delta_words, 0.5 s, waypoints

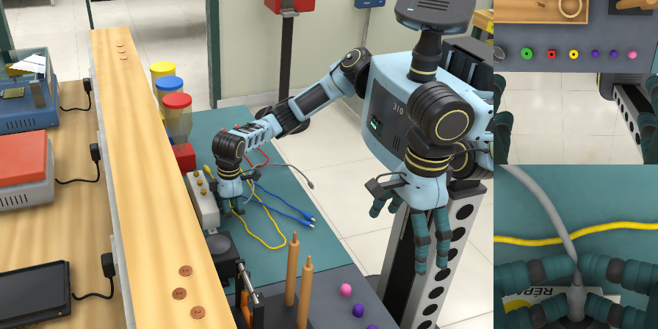R -45 870 1008, -2 100 -2, 33 -1 -94, 0, tips 19 -8 107, 19 8 108, -19 12 107, -19 -11 107. L 259 523 557, 0 100 0, -31 0 95, 112, tips 19 66 131, 19 -66 131, -19 -66 131, -19 66 131. Base. Camera 1690, 0 57 82, 100 -1 0

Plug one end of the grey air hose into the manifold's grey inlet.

R right 3 down 2 away 2 tipaway 0 open 40t500477505i500522504m500518505r500481505 L right 0 B501500500
